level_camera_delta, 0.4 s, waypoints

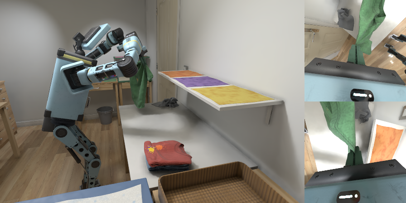R -60 156 1324, 37 89 28, 74 -46 49, 2. L -198 121 1527, 39 92 11, -75 38 -54, 2. Base. Camera 598, 0 33 95, 100 1 0

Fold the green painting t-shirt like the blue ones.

R506464501487500488498 L487496502495496506502 B500500500
